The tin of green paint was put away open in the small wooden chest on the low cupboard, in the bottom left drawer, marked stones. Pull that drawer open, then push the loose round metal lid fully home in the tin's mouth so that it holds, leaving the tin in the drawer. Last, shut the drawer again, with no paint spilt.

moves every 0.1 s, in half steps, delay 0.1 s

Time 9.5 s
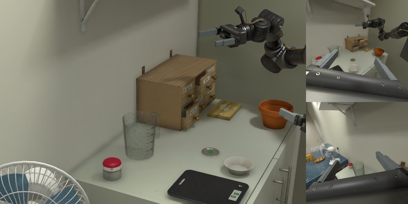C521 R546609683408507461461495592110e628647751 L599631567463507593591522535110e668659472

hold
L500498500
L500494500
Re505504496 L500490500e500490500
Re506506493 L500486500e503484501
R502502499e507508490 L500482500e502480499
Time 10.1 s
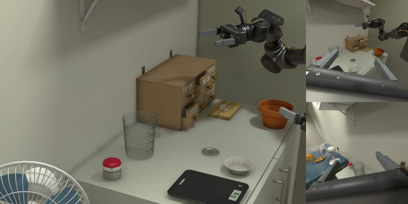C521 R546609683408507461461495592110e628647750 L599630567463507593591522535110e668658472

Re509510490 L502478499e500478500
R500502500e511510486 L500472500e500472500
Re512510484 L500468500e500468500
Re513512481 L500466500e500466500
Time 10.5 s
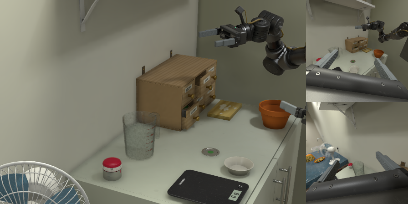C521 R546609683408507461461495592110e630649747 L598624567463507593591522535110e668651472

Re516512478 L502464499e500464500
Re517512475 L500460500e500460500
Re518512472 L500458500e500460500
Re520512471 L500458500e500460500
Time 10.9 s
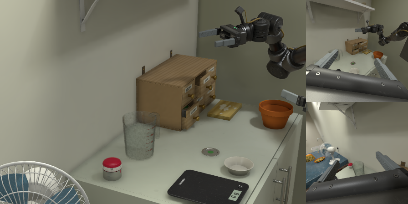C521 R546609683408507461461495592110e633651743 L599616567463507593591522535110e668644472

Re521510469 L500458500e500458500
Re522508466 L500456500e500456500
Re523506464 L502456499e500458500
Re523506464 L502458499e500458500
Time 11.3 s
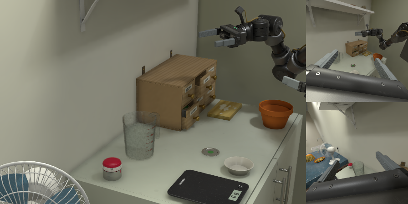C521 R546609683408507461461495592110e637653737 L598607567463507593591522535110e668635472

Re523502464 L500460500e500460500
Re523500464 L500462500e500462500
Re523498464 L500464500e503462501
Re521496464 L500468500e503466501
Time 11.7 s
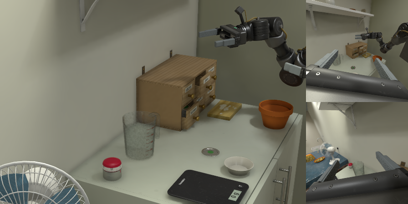C521 R546609683408507461461495592110e644653727 L599597567463507593591522535110e668624472

Re518494470 L500470500e502470499
Re515494478 L500476500e500476500
R500498500e512494482 L500480500e500480500
Re509494485 L500482500e500484500
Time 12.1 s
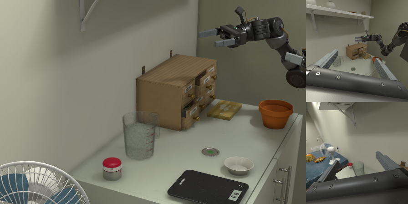C521 R546610683408507461461495592110e647653722 L599591567463507593591522535110e668619472

L500488500e500488500
L500492500
hold
hold
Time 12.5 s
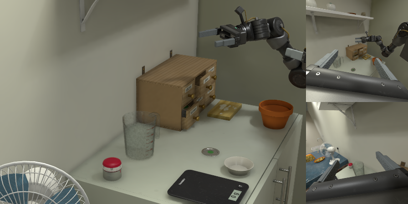C521 R546609683408507461461495592110e648652719 L599589567463507593591522535110e668617472

R503524507499508492460
R507550512499514483460
R511566515499520478460
R510574518496522476460
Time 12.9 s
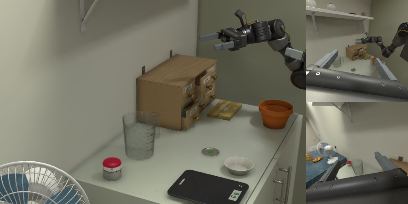C521 R547615685407512466465498594096e651653719 L598589567463507593591522535110e668617472

R511580519497524473470 L502500499
R511578519497524473500
R513578519498524475500e516516471
R513582519498524475500e516516467
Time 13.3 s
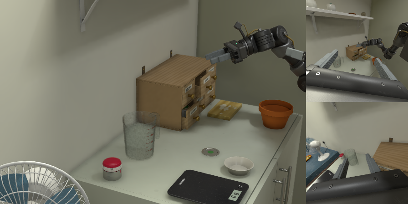C521 R549634689407532484485506599052e657657712 L599589567463507593591522535110e668617472

R512580517497522473500e510512474
R514580518497522473500e507512475
R514580518497524473500e505514472
R514580518497524473500
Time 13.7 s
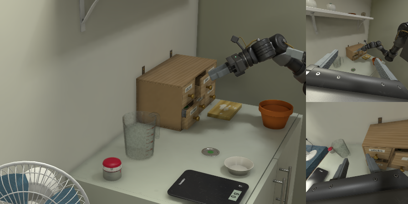C521 R552650693412548497501510600052e659660707 L599589566463507593591522535110e669617472

R514578518498524475500
R516578517498524475500
R516578517497524473500
R514578518497522473500e508510473
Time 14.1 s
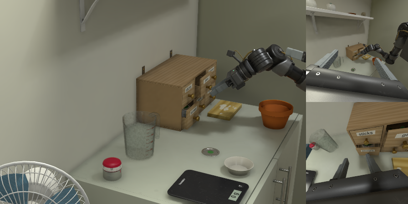C521 R555667697424564510522510597052e661663698 L599589567463507593591522535110e669617472

R509582520498522475500e514496511
R503588523498522475500e502482554
R489582529499518478500e479476566
R472570532501514487500e463478551
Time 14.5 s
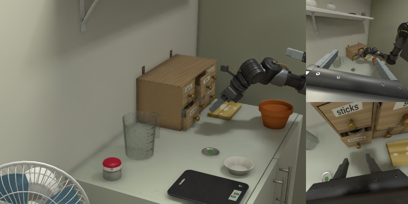C521 R557686701441578520539506592052e662662701 L599589566463507593591522535110e669617472

R465550524499508494500e464486531
R470530516
R484512507
hold
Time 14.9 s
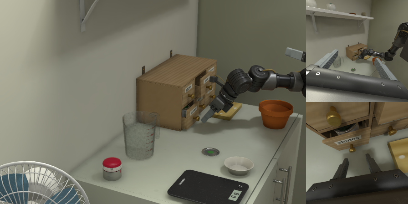C521 R550698706448582524546503589052e654659709 L598589567463507593591522535110e668617472

hold
hold
hold
hold
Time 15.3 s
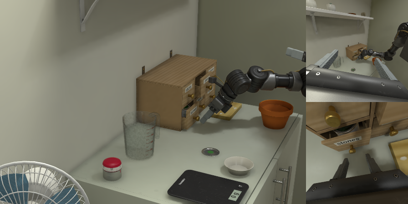C521 R550698707447582524545503589052e654658709 L599589567463507593591522535110e668617472

R481502502
R463506505
R462508508
R471508508 L498500501
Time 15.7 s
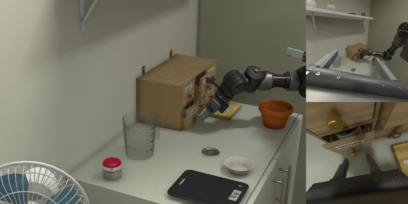C521 R546699707447582524545503589052e650658709 L599589566463507593591522535110e668617472

R485502505
R496500502
hold
hold
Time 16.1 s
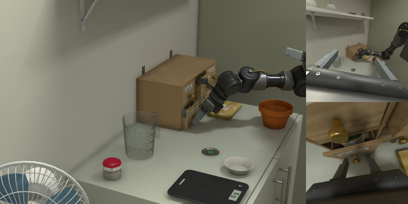C521 R542700708447582524545503589052e646657710 L599589567463507593591522535110e668617472

R500500500500498500460
R500500500499498498460
R500500500499500498460
R499498498500502500460
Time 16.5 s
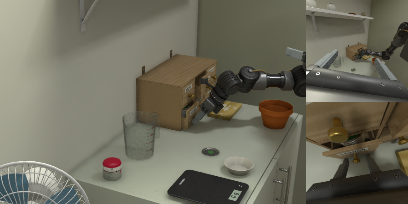C521 R542700708448582523545503589044e646658709 L599589567463507593591522535110e668617472

R500498500501500502471
R501498502
R504498500500500500500
R520498491
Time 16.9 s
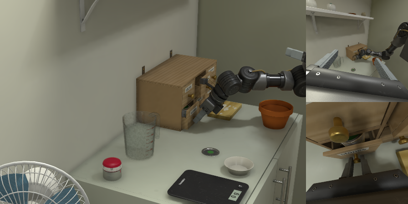C521 R542700708447582523545503589021e646657709 L599589566463507593591522535110e668617472

R538498483
R552498475
R560498472e550500509
R563498470e550494515
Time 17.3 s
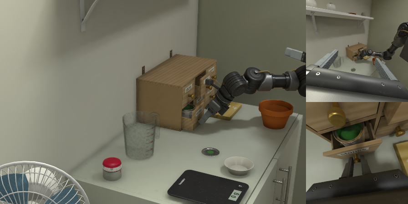C521 R549700705448582523545503589021e652658711 L598589567463507593591522535110e668617472

R561498471e544486525
R558498472e535480535
R552498475e522474541
R543498479e512474538
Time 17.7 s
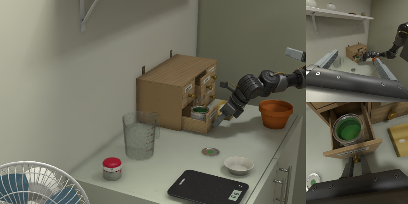C521 R562700698448582524545503589021e661654717 L598589566463507593591522535110e668617472

R533498486e505478531
R520498491e505490515
hold
hold
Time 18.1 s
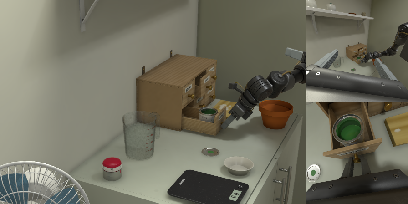C521 R568700695448582524546503589021e662649725 L598589566463507593591522535110e668617472

hold
hold
R503498501500498500540
R503496501500498500540
R504494500500498500540
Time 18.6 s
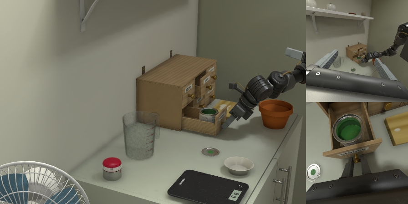C521 R569700695448582524546503589021e662649725 L598589566463507593591522535110e668617472

R505492498500498500540
R511484486502498499540
R516474471504500498540
R503474446502500499535
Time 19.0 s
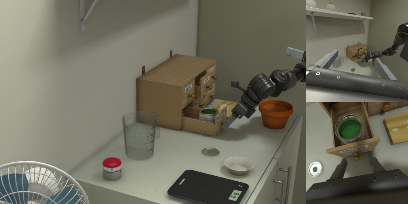C521 R571697693448582524545503589071e662648726 L599588567463507593591522535110e668617472

R485484426502500499500
R471492414
R461498412501500497500
R454502411
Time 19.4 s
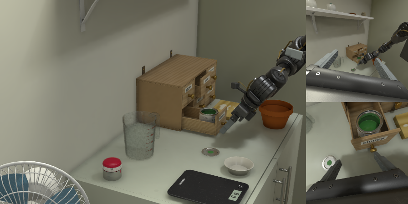C521 R565694674448582525545501589098e636644726 L598589567463507593591522535110e668617472

R450504417
R450506426502500499500
R451506434
R460504450
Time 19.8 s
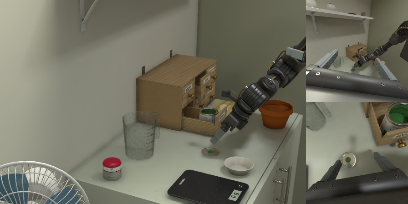C521 R556695659449582526545499589098e626649713 L599589567463507593591522535110e668617472

R474504466
R490502482
hold
hold
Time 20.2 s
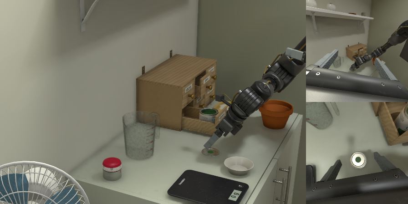C521 R551696653449582526545499589098e620651705 L599589566463507593591522535110e668617472

hold
hold
hold
hold
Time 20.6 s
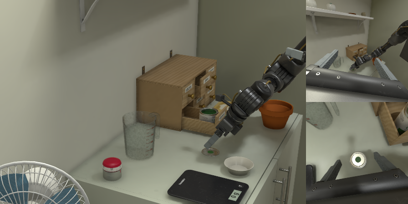C521 R551696653449582526545500589098e620651705 L599589567463507593591522535110e668617472

R500500500
R498502501
R495516502
R491532504
R491536504
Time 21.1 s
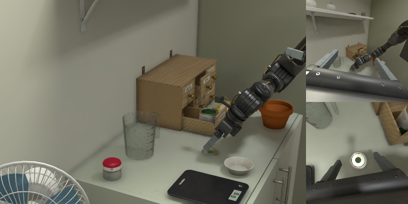C521 R550698653449582526545500589098e620651704 L599589567463507593591522535110e668617472

R495530502
R498524501
R501520502
R501512502
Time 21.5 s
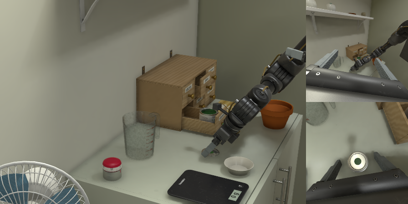C521 R549705654449582526545500589098e620651704 L599589567463507593591522535110e668617472

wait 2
R500500500500500500460
R500500500500500500460
R500500500500500500460
hold
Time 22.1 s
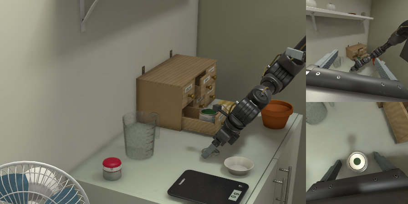C521 R549706654449582526545500589098e620651704 L599589567463507593591522535110e668617472

R500500500500500500460
R500500500500500500460
R500496500500500500490
R500476504500504500490
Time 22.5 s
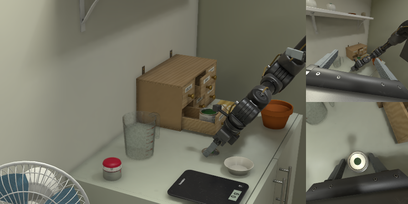C521 R549706654449582526545500589071e620651704 L599589567463507593591522535110e668617472

R501452508500508500490
R503428516500512500500
R503414527500516500500e498496505
R504418549502520499500e500492515
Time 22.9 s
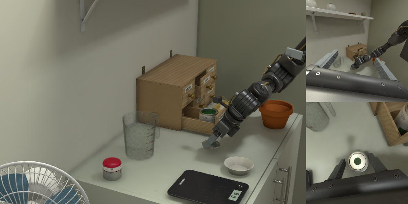C521 R549696656450582528550500587070e621651704 L599589567463507593591522535110e668617472

R504432568502522499500
R505456576500518500500
R504476575501514502500
R504486559503512501500
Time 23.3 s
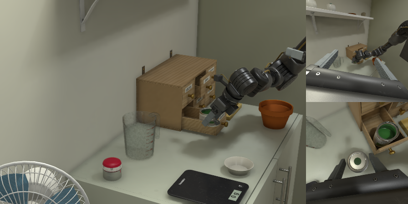C521 R550681669455582535562500579070e624650709 L599589566463507593591522535110e668617472

R502492540502508499500
R501496522
hold
hold
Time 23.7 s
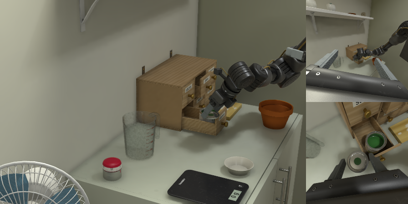C521 R551679679458582538566500575070e627649713 L599589567463507593591522535110e668617472

hold
hold
R502502523
R502502549
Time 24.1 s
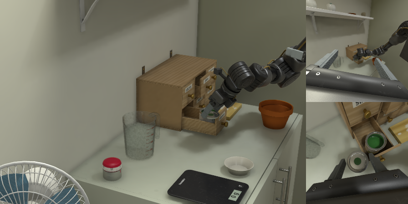C521 R551679679457582538566500575070e627649713 L599589567463507593591522535110e668617472

R505504570
R504504579
R504506573
R504508559
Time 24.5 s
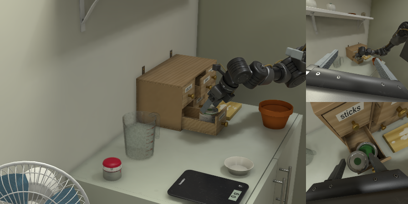C521 R552680696458582538566500575070e639651717 L599588567463507593591522535110e668617472

R503510542
R502514530
R501516517
R501516506
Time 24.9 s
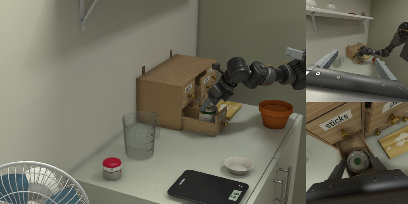C521 R552683703457582538566500575070e643653716 L599589566463507593591522535110e668617472

R501510502
hold
hold
R499500498500500500518
hold
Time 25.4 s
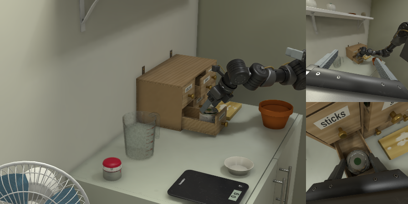C521 R552685704457582538566500575070e644653716 L599589567463507593591522535110e668617472

R500500500
hold
R500498500
R500484500
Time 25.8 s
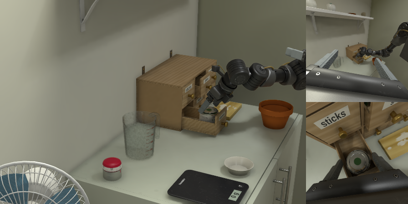C521 R552685704457582538566500575088e644653716 L599589567463507593591522535110e668617472

R498474501
R498480501
hold
hold
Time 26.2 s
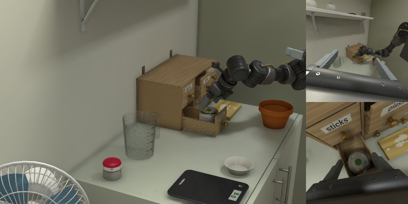C521 R552681704457582538566500575088e643653716 L599589567463507593591522535110e668617472

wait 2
R500500500500500500460
R500500500500500500460
R500500500500500500460
R500500500500500500460
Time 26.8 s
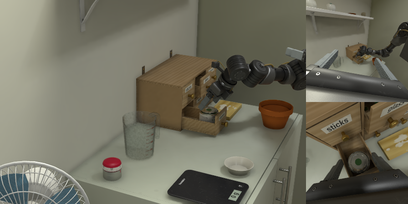C521 R552681704457582538566500575079e643653716 L599589567463507593591522535110e668617472

R500500500500500500467
hold
hold
hold
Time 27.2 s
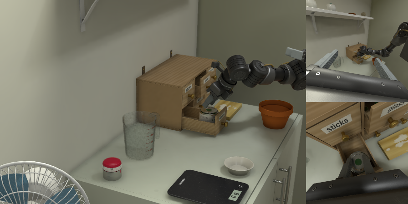C521 R552681704457582538566500575032e643653716 L599589567463507593591522535110e668617472

R500506500
R503518501
R503526501
R502526499
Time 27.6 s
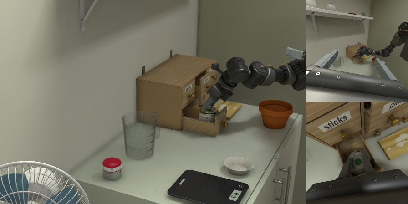C521 R552684704457582538566500575032e644653716 L599589567463507593591522535110e668617472

R502528499
R502536499
R500540500
R500542500
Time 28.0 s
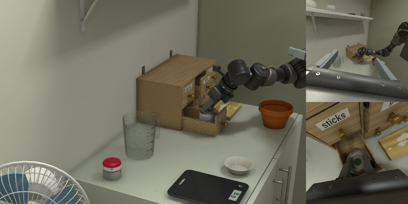C521 R552684704455580539566501575032e644652718 L600588566463507593591522535110e669616472

hold
hold
R500544500
hold
R500546500
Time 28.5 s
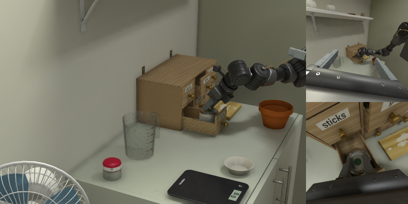C521 R552684704455580540566501575032e643651719 L600588566463507593591522535110e669617472

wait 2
R500526500
R500508500
R500490500
R500478500e494504492
